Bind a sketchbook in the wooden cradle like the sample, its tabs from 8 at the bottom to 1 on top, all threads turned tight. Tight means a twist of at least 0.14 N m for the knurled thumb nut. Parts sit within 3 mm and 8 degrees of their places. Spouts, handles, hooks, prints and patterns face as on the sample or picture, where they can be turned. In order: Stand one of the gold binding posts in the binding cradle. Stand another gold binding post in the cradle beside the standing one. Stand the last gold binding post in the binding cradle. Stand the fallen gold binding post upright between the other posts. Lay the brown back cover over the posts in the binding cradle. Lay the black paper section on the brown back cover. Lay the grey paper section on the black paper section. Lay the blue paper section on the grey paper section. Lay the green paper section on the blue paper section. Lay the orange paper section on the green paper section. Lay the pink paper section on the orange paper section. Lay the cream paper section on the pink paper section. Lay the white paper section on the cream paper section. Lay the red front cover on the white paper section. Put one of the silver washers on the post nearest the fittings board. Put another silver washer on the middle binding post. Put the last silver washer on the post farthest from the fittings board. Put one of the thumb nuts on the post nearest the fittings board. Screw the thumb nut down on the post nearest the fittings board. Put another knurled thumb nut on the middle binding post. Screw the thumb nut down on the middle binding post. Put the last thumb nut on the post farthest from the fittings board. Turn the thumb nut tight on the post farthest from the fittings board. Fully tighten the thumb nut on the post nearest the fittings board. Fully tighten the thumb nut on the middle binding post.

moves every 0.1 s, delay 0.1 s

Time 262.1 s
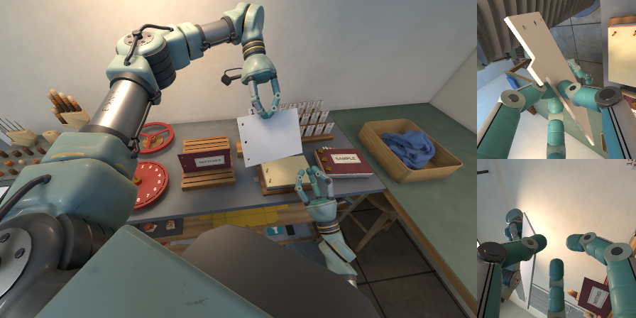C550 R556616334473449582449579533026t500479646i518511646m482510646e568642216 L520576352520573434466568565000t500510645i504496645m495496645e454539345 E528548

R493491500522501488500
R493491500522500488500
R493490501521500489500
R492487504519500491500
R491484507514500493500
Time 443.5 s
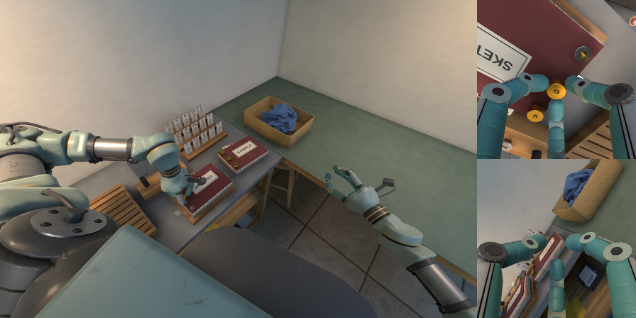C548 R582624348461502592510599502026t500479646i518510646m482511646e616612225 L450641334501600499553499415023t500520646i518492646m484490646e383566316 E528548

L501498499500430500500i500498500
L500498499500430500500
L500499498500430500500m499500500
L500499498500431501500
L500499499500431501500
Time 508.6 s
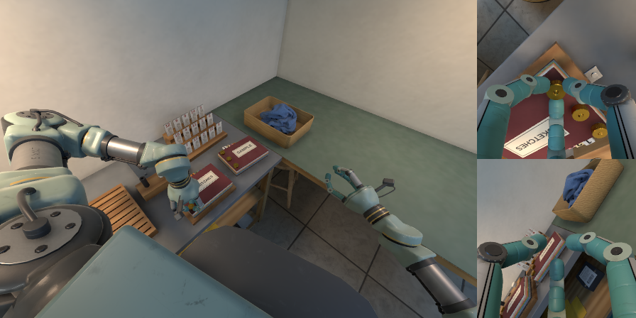C548 R586627346460502592510599502026t500479646i518510646m482511646e621614223 L463645323500600500418500442016t500516646i515492646m487492646e395566322 E528548

L500498499500462500500t500501500i500499500m499500500
L500498499500447500500t500502500i501498500m498500500
L500498498500436500500t500502500i501498500m497499500
L500499499500432500500
L500499499500431500500
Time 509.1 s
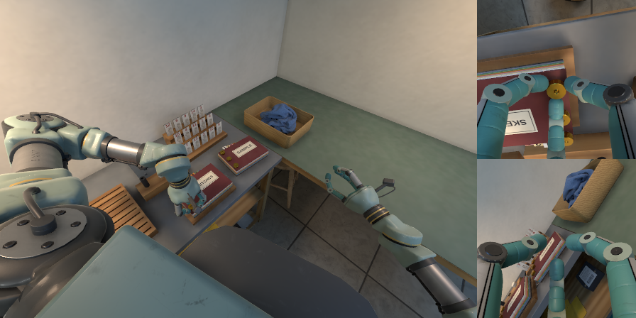C548 R586627346460502592510599502026t500479646i518510646m482511646e621614223 L463644323500600500470500405022t500519647i517491647m485491646e395567322 E528548

L500499499500430500500
L500499499500430500500m499500500
L500499498500430500500t500501499
L500499499500431500500e501505499
L501499499500431500500
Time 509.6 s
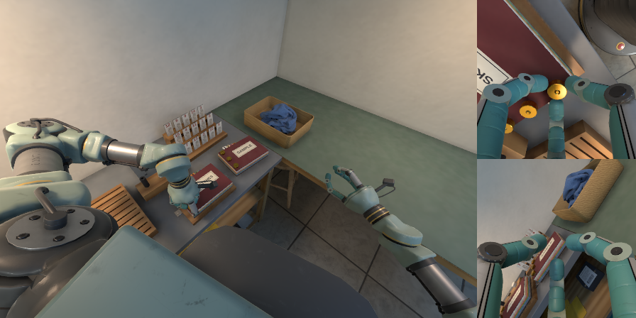C548 R582624348461502592510599502026t500479646i518510646m482511646e616612225 L458642326500600500565500424023t500520646i517491647m483490646e390567324 E528548

L500499499500431500500
L500499499500430500500t500500501i501499500m499499501
L500498499500430500500
L500498499500430500500
L500499498500430501500
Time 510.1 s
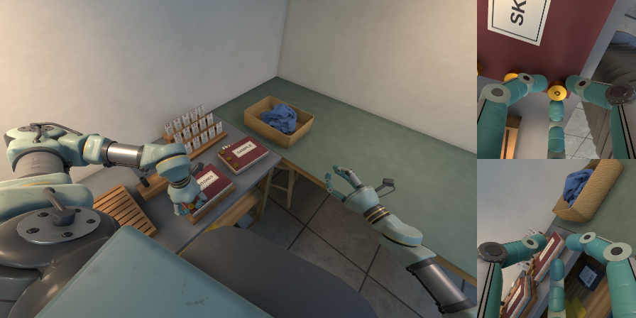C548 R586627346460502592510599502026t500479646i518510646m482511646e621614223 L463644323500600500599500516025t500521647i518490647m483490647e394572319 E528548

L500499498500431501500
L500499499500431500500
L500499499500431500500
L500499499500430500500
L500499499500430501500e500508498
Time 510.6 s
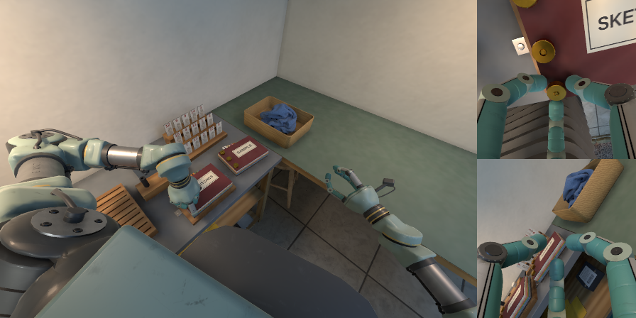C548 R586627346460502592510599502026t500479646i518510646m482511646e621614223 L463644323500600499529501596025t500520647i518490647m482489647e393577317 E528548

L500499499500430500500
L500498499500430500500
L500498499500430500500
L500499499500431501500
L500499499500431501500
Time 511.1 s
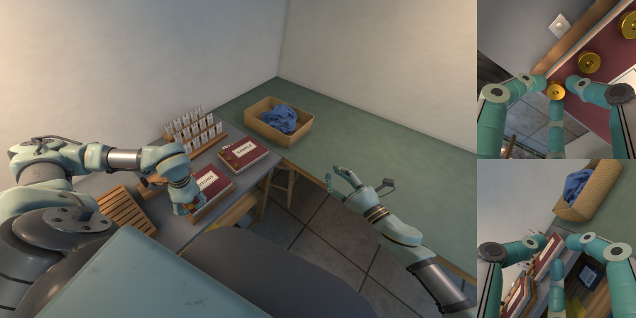C548 R586627346460502592510599502026t500479646i518510646m482511646e621614223 L463644323501600500442501581025t500520647i518490647m482489647e393579315 E528548

L500499499500431500500
L500499499501430500500
L500499498500434500500
L500499498500453500500
L500499499500475500500
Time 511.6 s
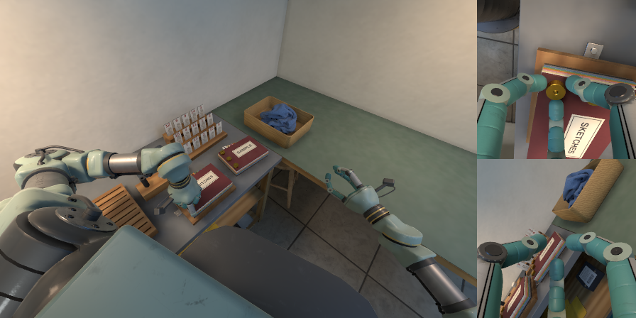C548 R582624348461502592510599502026t500479646i518510646m482511646e616612225 L458642326500600500400500496025t500520647i518490647m482489647e389582316 E528548

hold
hold
hold
hold
L500498498500503500500t500494500i495503500m505503500
L500498498500507500500
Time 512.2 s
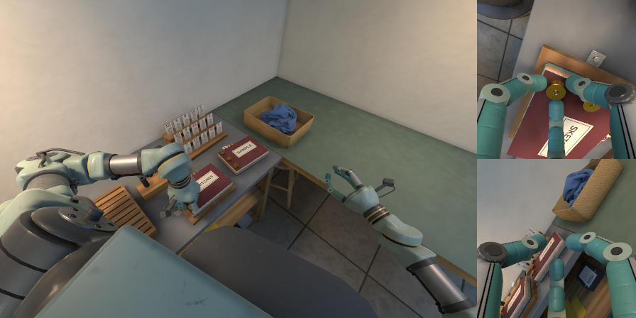C548 R582624348461502592510599502026t500479646i518510646m482511646e616612225 L458642326500600500401500483025t500520647i518490647m482489647e389584315 E528548

L500499499500516500500t500494500
L500499499500526500500t500498499i498501499m502501499
L500499499500541500500t500493496i492505495m509505495
L500499499500554500500t500488493i486509491m515509491
L500499499500563500500t500485492i482512489m519510489
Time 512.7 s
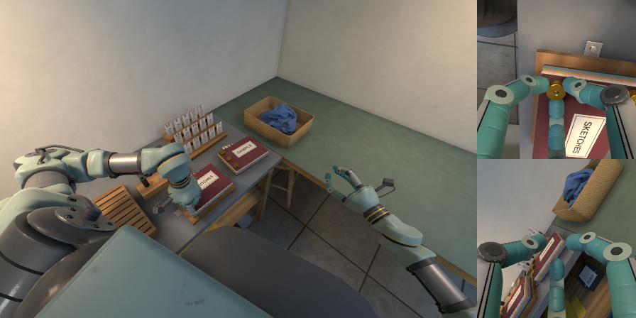C548 R582624348461502592510599502026t500479646i518510646m482511646e616612225 L458642326500600500404500527017t500516647i514491646m485492647e389581317 E528548

L500498499500567500500i483511490
L500498499500568500500i484512490
L500498499500569500500
L500498499500569500500
L500498499500569500500
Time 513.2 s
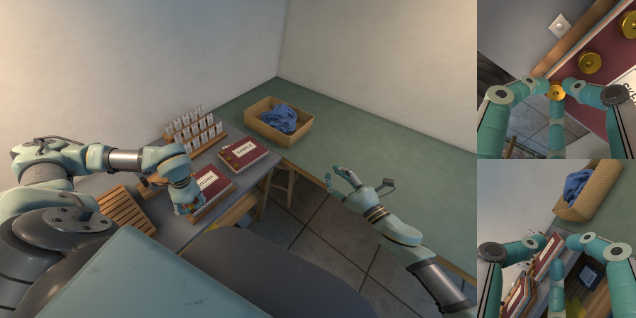C548 R586627346460502592510599502026t500479646i518510646m482511646e621614223 L463645323500600500460500591016t500515646i514491646m486492646e393580316 E528548

L500498499500568500500
L500498499500568499500
L500498499500569499500
L499498498500569500500
L499498499500569500500
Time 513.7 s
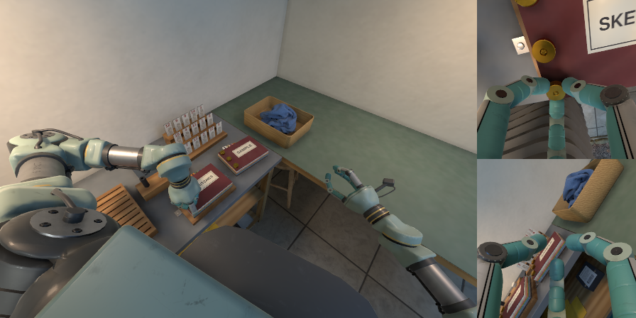C548 R586627346460502592510599502026t500479646i518510646m482511646e621614223 L463645323500600499563500577016t500516646i514491646m486492646e393575318 E528548

L500498499500568500500i485513490m519508489
L500498499500568500500
L500498499500568500500
L499498499500569500500
L499498499500569500500
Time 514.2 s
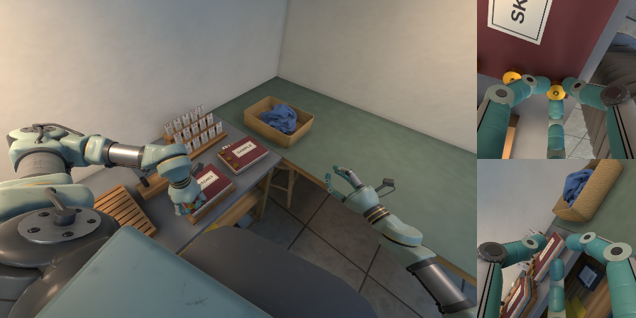C548 R586627346460502592510599502026t500479646i518510646m482511646e621614223 L463645323499600500600501499016t500516646i515492646m487491646e394573319 E528548

L499498499500569499500
L500498499500568500500
L500498499500568500500i483510490m516511490e502492505
L500498499500569500500
L500498500500569500500t500487494i484508491m514510491
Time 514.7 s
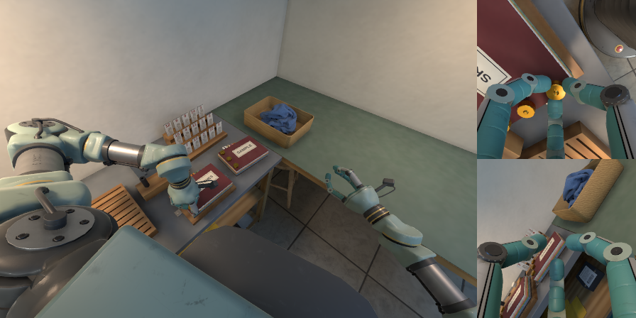C548 R586627346460502592510599502026t500479646i518510646m482511646e621614223 L463645323500600500544500410016t500516646i515493646m487491646e395570321 E528548

L500498499500569500500t500486493i483509490m516511490
L500498499500568500500
L500498499500568500500
L500498499500569500500
L500498499500565500500
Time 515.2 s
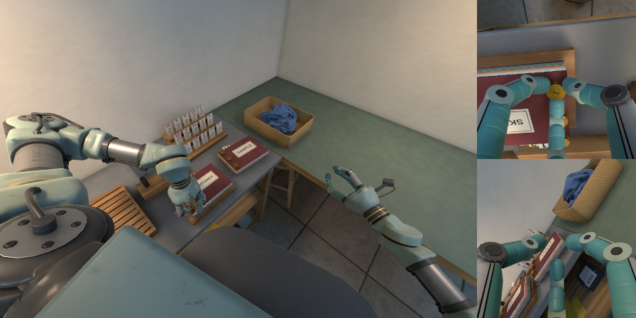C548 R586627346460502592510599502026t500479646i518510646m482511646e621614223 L463645323500600500448500414016t500516646i514492646m486493646e395567322 E528548

L500498499500547500500
hold
L500498499500509500500
Li484512490m518508490
hold
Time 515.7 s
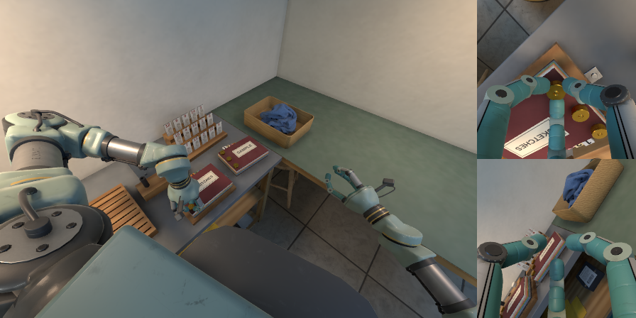C548 R586627346460502592510599502026t500479646i518510646m482511646e620614223 L463645323500600500418500442016t500516646i514491646m486493646e395566322 E528548

hold
L500497499500491500500t500493497i492506496m509505496
L500497499500481500500t500499500i499500500m500501500
L500498499500465500500t500502500i501499500m498500500
L500498499500452500500t500503500i501498500m497500500
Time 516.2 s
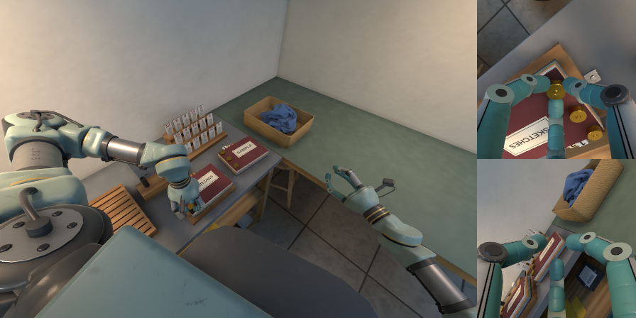C548 R586627346460502592510599502026t500479646i518510646m482511646e621614223 L463644323500600500430500428019t500517647i516492647m485491647e395567322 E528548

L500498499501443500500t500503499i501498499m497500499
L500499499501440500500e501503500
L500499499500439500500
L500499498500439500500m499499500
L500499498500439500500
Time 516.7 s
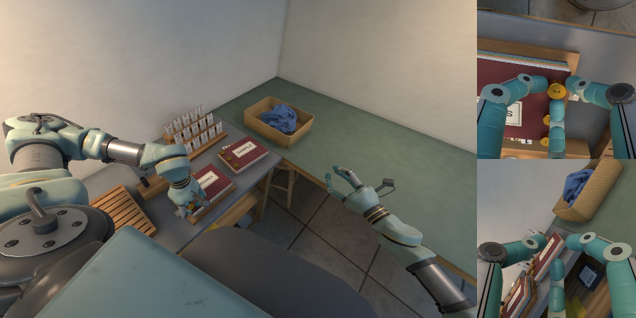C548 R582624348461502592510599502026t500479646i518510646m482511646e616612225 L458642326500600500508500400024t500520646i517490646m483491646e390565325 E528548

L500499499500439500500i501500500
L500499499500439500500
L500499499500439500500i501500501
L500499499500439500500
L500499499500442500500
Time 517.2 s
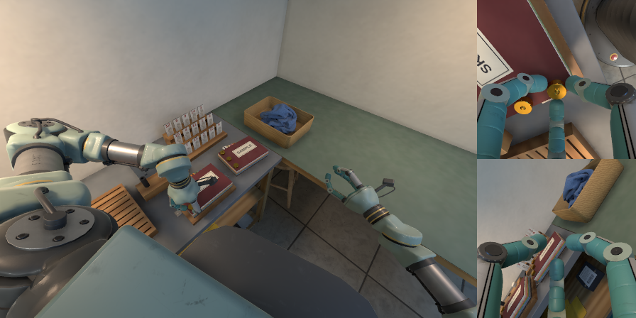C548 R586627346460502592510599502026t500479646i518510646m482511646e620615223 L463645323500600500583500444025t500520646i518490647m482490646e394571320 E528548

L500498499500458500500
hold
hold
hold
hold
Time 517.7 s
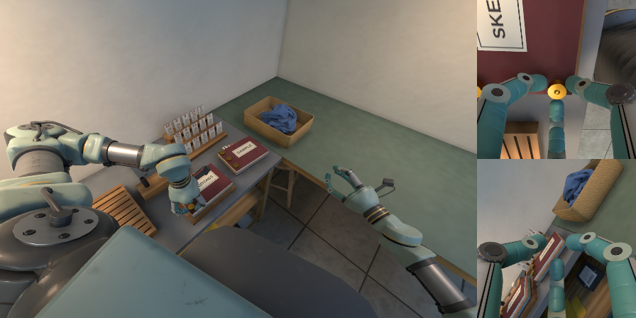C548 R586627346460502592510599502026t500479646i518510646m482511646e620615223 L463644323500600500598500478025t500520646i518490647m482490646e394572320 E528548

L500500499500503500500t500497501i495502500m503501501
L501500499500507500500t500496501i495503500m503502501
L501500499500516500500t500496500i495503499m504502500
L500499499501526500500t500500499m505503500
L500499499501542500500t500496499i495503498m505502498
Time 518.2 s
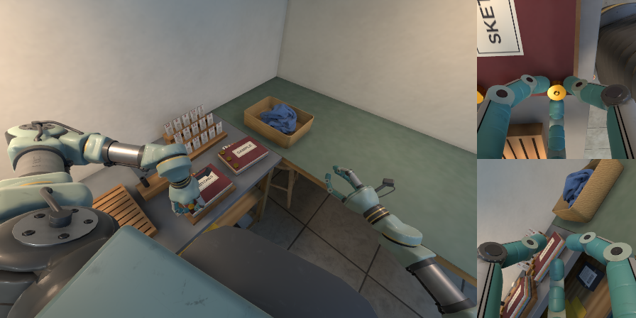C548 R586627346460502592510599502026t500479646i518510646m482511646e620615223 L463645323500600499594500467019t500518647i515491647m484491647e394572320 E528548

L500499499500556500500t500491496i489507494m511506494
L500499499500565500500t500486494i484510491m516508490
L500499499500569500500
L500499499500570500500t500486493i484511490m516508490
L500499499500571500500t500485493i483511490m518509490
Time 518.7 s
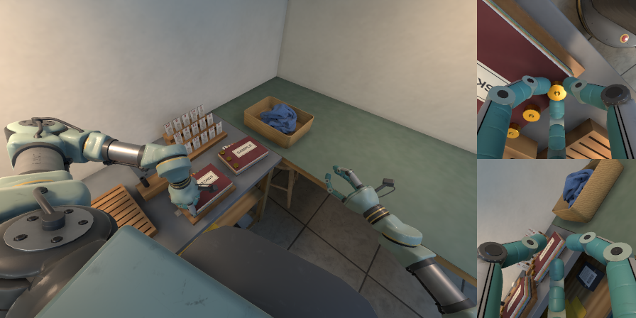C548 R586627346460502592510599502026t500479646i518510646m482511646e620615223 L463645323500600500538500408016t500517647i513492647m486492646e394570321 E528548

L500499499500571500500
L500499499500571500500i483512489
L500499499500571500500t500486493e504491506
L500499499500567500500
L500499499500548500500
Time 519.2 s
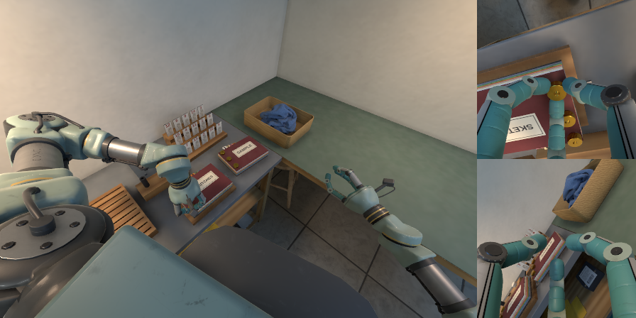C548 R582624348461502592510599502026t500479646i518510646m482511646e615612225 L459642326500600500432500426016t500516646i513492646m486492646e391564326 E528548

hold
hold
hold
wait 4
L499499499i484513489
hold
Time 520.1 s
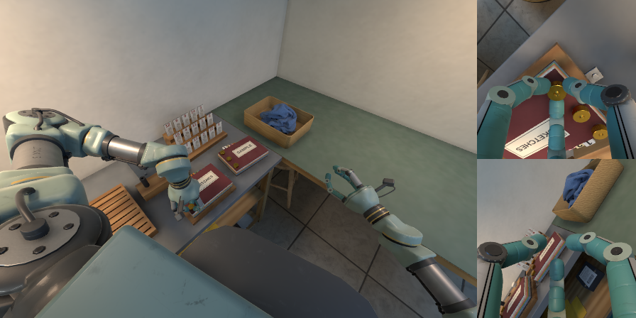C548 R586627346460502592510599502026t500479646i518510646m482511646e620614223 L463645323500600500418500442016t500516646i513492646m486492646e396565323 E528548

hold
L499499499500492500500t500493497i492507495m509505495
L499499499500481500500t500501500i499500500m500501500
L499499499500462500500t500502500i501499500m499499500
L500500499500446500500t500503500i501498500m497499500
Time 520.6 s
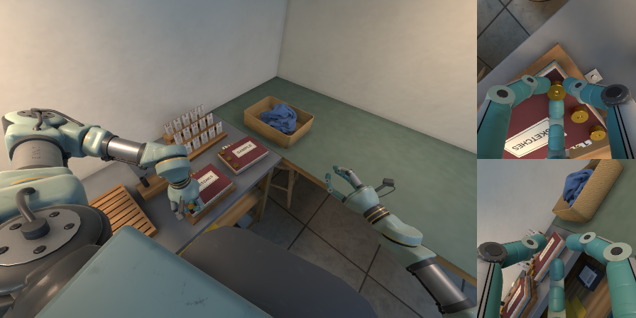C548 R586627346460502592510599502026t500479646i518510646m482511646e620614223 L463645323500600500423500436018t500517647i515492647m486492647e395566323 E528548

L500500499500436500500t500503500i501498500m497499500
L500500499500431500500
L500500500500430501500t500501500i501498500
L500500500500430501500
L500500499500430501500i501497500
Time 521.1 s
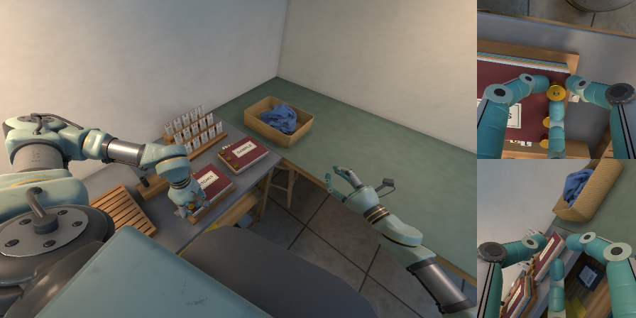C548 R582624348461502592510599502026t500479646i518510646m482511646e616612225 L458642326500600500500500400023t500521647i516491647m483490647e390566325 E528548

L500499499501430500500
L500499498501430500500i501497500m499500500
L500499499500430500500
L500500499500430500500
L500500499500429500500i500500501
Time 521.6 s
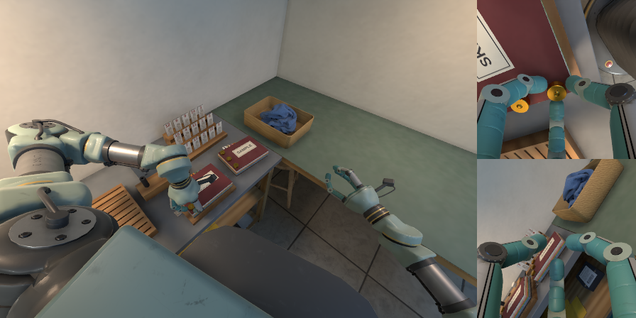C548 R586627346460502592510599502026t500479646i518510646m482511646e621614223 L463645323500600500590500457025t500521647i517489646m482490647e394572320 E528548

L500499500501429500500t500498499i500500501
L499499501501429500500t500495498e500505498
L497500503501429501500
L496501507501428501500t500490497i493499500
L494502510501426501500t500489496i487497499
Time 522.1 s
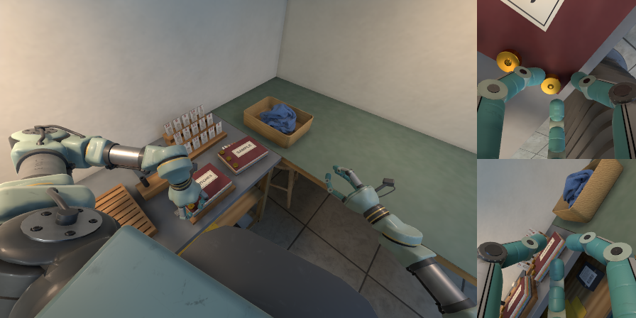C548 R585623349462502592510599502026t500479646i518510646m482511646e617611226 L462641325500600498586501551037t500527648i532496648m482490647e392572326 E528548

L490502514502423501500t500491497i482492498m504502499
L485503515502422501500t500492496i474492496m508504497
L488502507501424500500t500501500i488497498m500499500
L497499498501427500500t500504501i496497500m497498501
L501499497501428501500i501497502
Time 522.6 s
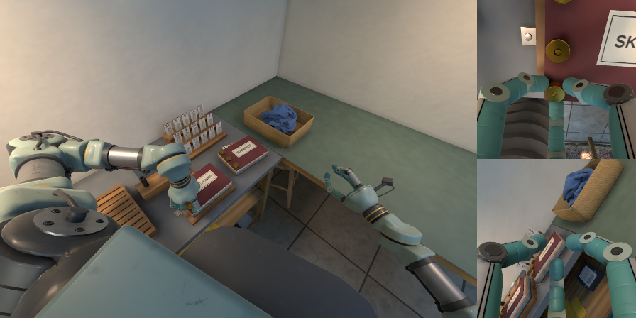C548 R585626347460503592510599502026t500479646i518510646m482511646e620614223 L462645323501600499508501600021t500517645i517492645m484490646e392577317 E528548

L502500498501428501500m498502501
L502500500501433500500
L500500500500452500500
L500500499500474500500m497501501
L500500499
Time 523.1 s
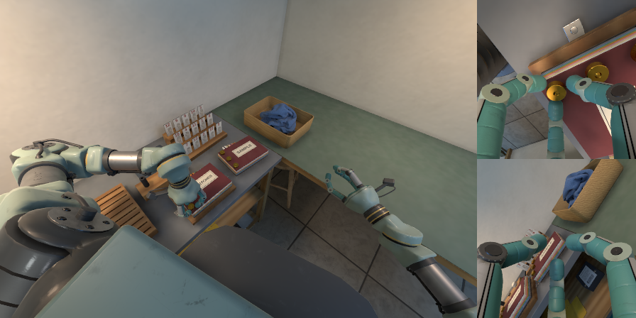C548 R586627346460502592510599502026t500479646i518510646m482511646e620614223 L462645323500600500422500562026t500521646i518489647m483489646e392582315 E528548

Li499500500
Lm497502501
hold
L501500499500502500500t500496500m503503500
L501500499500505500500m504502500
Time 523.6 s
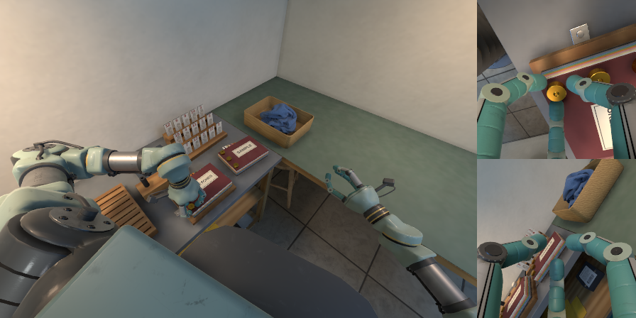C548 R582624348461502592510599502026t500479646i518510646m482511646e616612225 L458642326500600500417500556026t500521646i519490647m482490646e388579318 E528548

L501500499500512500500t500496500m504502500
L500501499500521500500t500496500m505502500
L500500499500534500500t500499500i497501499m501500500
L500500498500549500500t500491496i486508493m512506494
L500501498500560500500t500483490i476514485m522511485
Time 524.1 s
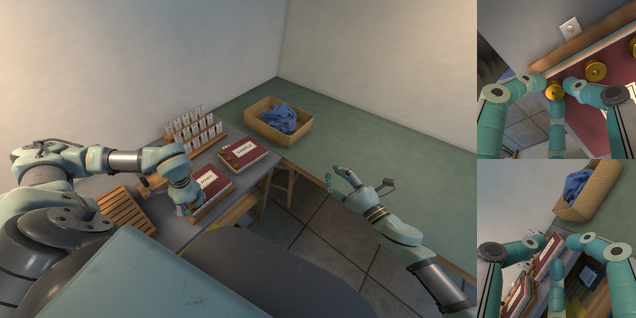C548 R586626346460502592510599502026t500479646i518510646m482511646e621614223 L463645323501600500434500575020t500517647i518490647m485493647e393581315 E528548

L500500498500567500500t500478486i471517479m529514478
L500499498500568500500i474517481m529512480
L500499498500568500500t500480488i475518481m530510480
L500499498500568500500t500481489i477521482m530508481
L500499498500568500500i479523482m532506480e503490507
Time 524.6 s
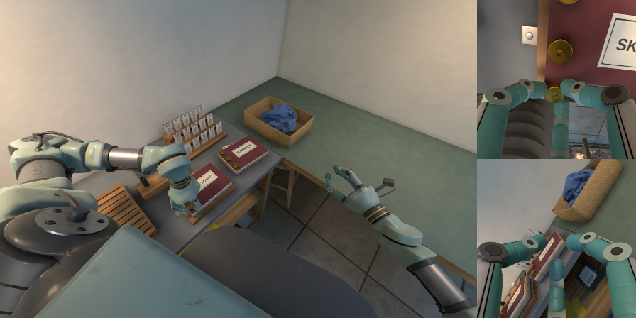C548 R586626346460502592510599502026t500479646i518510646m482511646e621614223 L463645323500600500523500597015t500513644i511487645m484498645e393577317 E528548

L500499498500568500500
L499499498500568500500i480523482m532505480
L499499498500568500500
L499499499500567500500i480523482m533504480
L499499499500567500500
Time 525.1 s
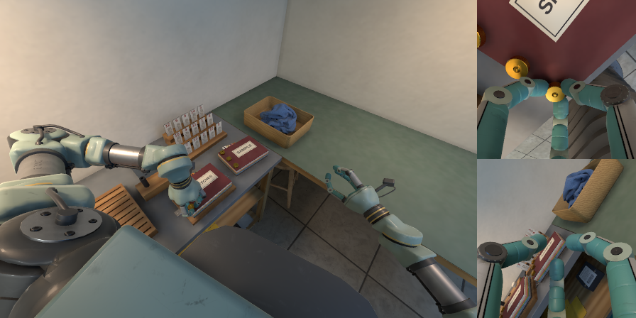C548 R586627346460502592510599502026t500479646i518510646m482511646e620614223 L463645323500600499597500525015t500514645i513489645m485497645e394573319 E528548

L499499500500567500500
L499499500500556500500
L499499501500535500500
hold
L500499501501505499500
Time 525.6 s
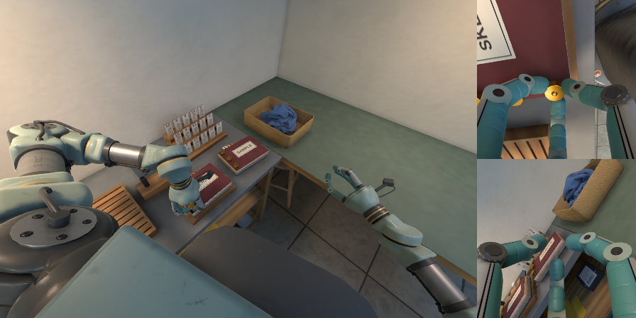C548 R582624348461502592510599502026t500479646i518510646m482511646e616612225 L458643325499600499590500457015t500514645i516491645m487495645e390569324 E528548

hold
hold
L500499502500500500500t499480488i476521481m530506481
hold
hold
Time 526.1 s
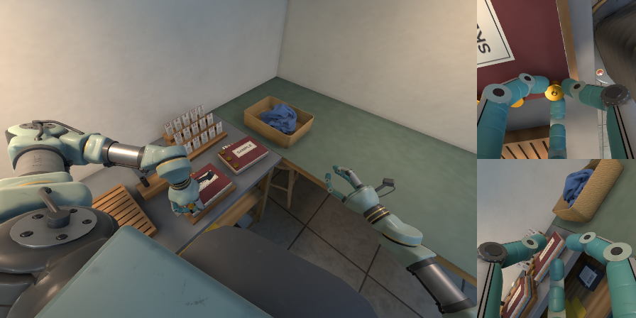C548 R582624348461502592510599502026t500479646i518510646m482511646e616612225 L458643325500600500590500455015t500514645i516492645m487495645e390569324 E528548

L500499502500518500500
L500499502500533500500
L500499501500532500500
L501499501501519500500
L501499501
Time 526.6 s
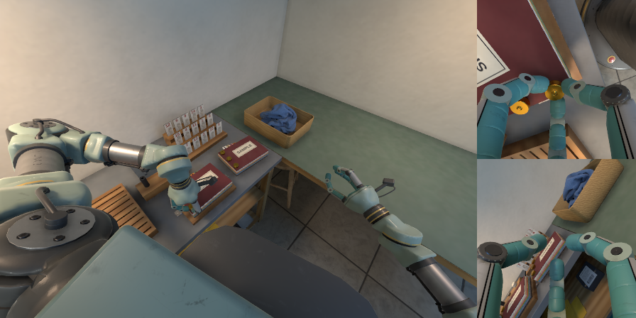C548 R582624348461502592510599502026t500479646i518510646m482511646e616612225 L458643325499600499573500432015t500514645i516492645m487494645e390568324 E528548

hold
hold
L501499501500512499500
L501499501500522499500
L501499501500521500500
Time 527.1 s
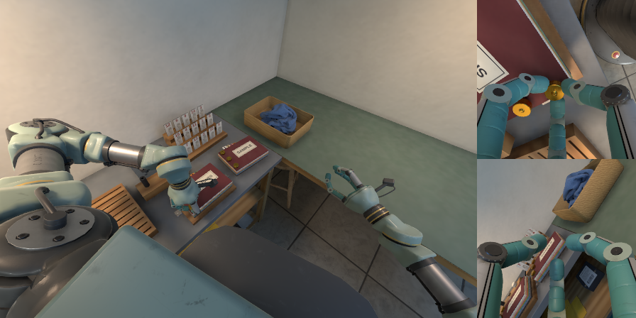C548 R582624348461502592510599502026t500479646i518510646m482511646e616612225 L458643325500600500563500422015t500514645i516492645m488494645e390568324 E528548

hold
hold
hold
hold
L501499501500512499500t499480488i475519481m530505481
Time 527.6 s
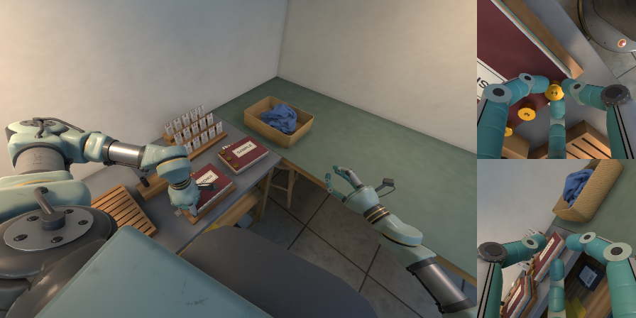C548 R582624348461502592510599502026t500479646i518510646m482511646e616612225 L458643325499600500554500416015t500514645i516492645m488494645e390567324 E528548

L501499501500521499500
L501499501500520500500
L502499501500512500500
hold
hold
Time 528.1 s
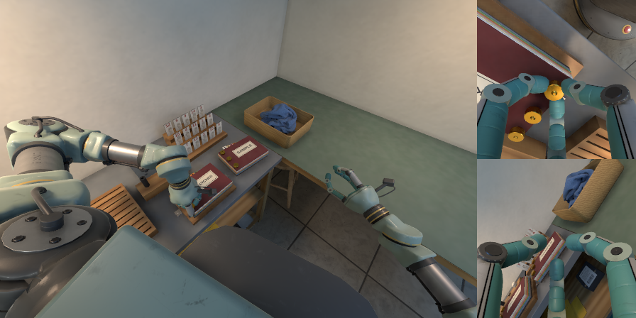C548 R582624348461502592510599502026t500479646i518510646m482511646e616612225 L458643325500600500536500407015t500514645i516491645m488494645e390567324 E528548

hold
L502499501501519500500
L502499501501534500500
L502499501500533500500
hold
